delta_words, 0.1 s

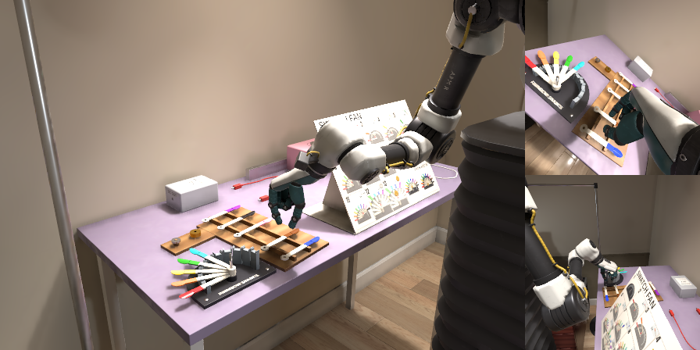R 45 416 847, -4 100 -5, -80 0 60, 8, tips 15 30 124, 15 63 125, 6 44 74, -10 40 66, -21 39 60. Base. Camera 508, 0 34 94, 100 1 0

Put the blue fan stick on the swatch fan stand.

R right 42 down 26 away 21 tipaway 3 cw 6 open 1t500500500i500500500m500500500r500499499l501500499 B500500500
